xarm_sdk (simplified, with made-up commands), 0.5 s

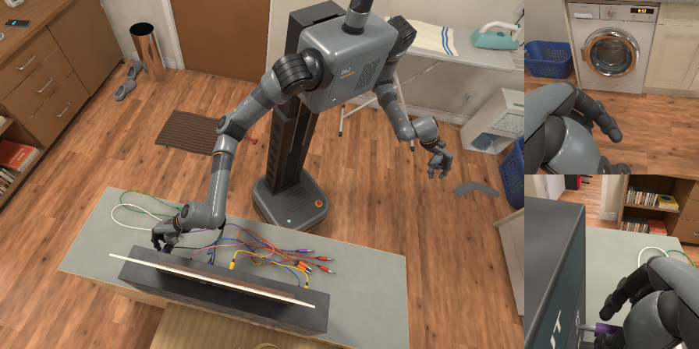R 198 -778 120, 31 -35 -89, -86 -50 -10, 5, tips 17 31 123, 25 62 125, 6 44 75, -13 40 67. L 482 239 167, 48 -30 -83, -35 -93 14, 12, tips 17 -27 123, 25 -66 125, 6 -44 75, -13 -40 67. Base. Camera 594 -684 1076, -43 31 -85, 52 85 5
right.set_servo_cartesian([198.3, -777.7, 119.7, -173.4, -26.9, -62.7])
right.set_gripper_position(44)
right.move_thumb(16.8, 31.1, 123.3)
right.move_index(24.8, 61.5, 124.7)
right.move_middle(5.6, 43.7, 74.6)
right.move_ring(-13.1, 40.2, 66.7)
left.set_servo_cartesian([482.0, 239.2, 166.9, 170.3, -33.1, -15.2])
left.set_gripper_position(105)
left.move_thumb(17.2, -26.6, 123.2)
left.move_index(25.2, -66.1, 124.6)
left.move_middle(5.6, -43.8, 74.6)
left.move_ring(-13.1, -40.2, 66.8)
base.move(0.0, 0.0, 0.0)

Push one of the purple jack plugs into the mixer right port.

right.set_servo_cartesian([190.4, -770.7, 117.0, -170.7, -28.0, -66.6])
right.set_gripper_position(48)
right.move_thumb(16.9, 31.1, 123.5)
right.move_index(25.1, 61.6, 124.7)
right.move_middle(5.6, 43.8, 73.9)
right.move_ring(-13.1, 40.2, 66.8)
left.set_servo_cartesian([482.1, 239.4, 166.8, 170.3, -33.1, -15.2])
left.move_thumb(16.7, -26.0, 123.1)
left.move_index(25.3, -66.0, 124.6)
left.move_middle(5.6, -43.7, 73.9)
left.move_ring(-13.3, -39.8, 66.6)
